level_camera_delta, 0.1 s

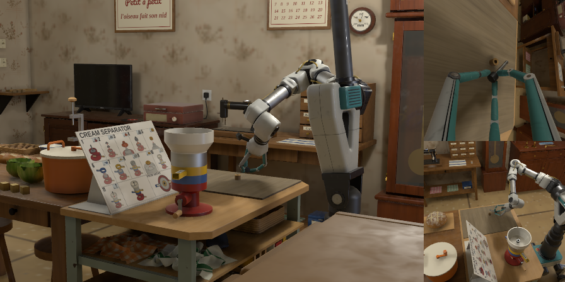R 144 461 2376, -22 69 69, 74 -35 58, 18, tips 0 -17 199, 11 6 199, -14 9 199. Base. Camera 526, 0 14 99, 100 -1 0

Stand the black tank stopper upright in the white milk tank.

R484444468488503503485t500516495i482490492m520485491 B500500500
